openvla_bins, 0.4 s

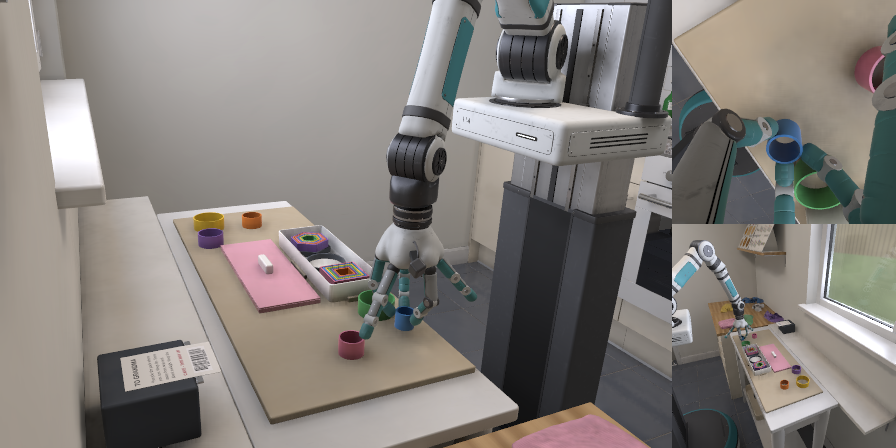R 113 139 926, -2 94 34, -57 -29 77, 30, tips 0 -22 147, 109 -35 132, 14 19 146, -13 19 147, -110 -36 131. Base. Camera 496, 2 -94 -34

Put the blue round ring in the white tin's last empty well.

111 81 148 128 128 128 24 128 128 128 129 127 127 128 128 128 128 128 128 128 128 128 128 128 128
